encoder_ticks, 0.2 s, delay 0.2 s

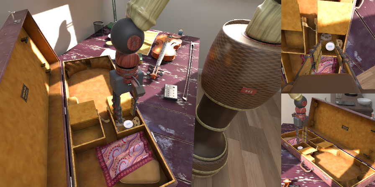R joints 45 46 21 77 2 35 85, 510 -473 102, 3 -1 -100, -74 67 -3, 45. Torso joints 332. Camera 836 -340 525, -71 -18 -68, -30 95 6
2561,2566,2287,2924,2067,2441,3021,45,332

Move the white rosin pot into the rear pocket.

2546,2572,2288,2923,2048,2448,3075,45,332
